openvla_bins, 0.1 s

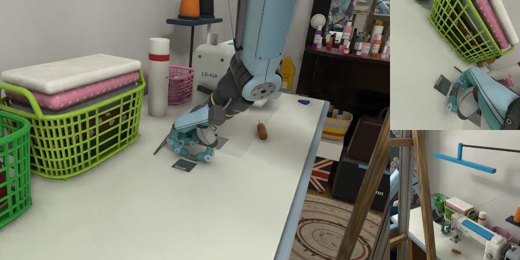R -7 59 688, 0 84 54, -90 -23 36, 9, tips 18 28 107, 18 61 109, 6 43 67, -10 41 60, -21 41 54. Camera 324, 7 -92 -39

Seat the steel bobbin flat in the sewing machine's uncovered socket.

130 121 118 128 128 128 48 128 125 128 128 132 128 128 128 130 128 128 129 127 128 129
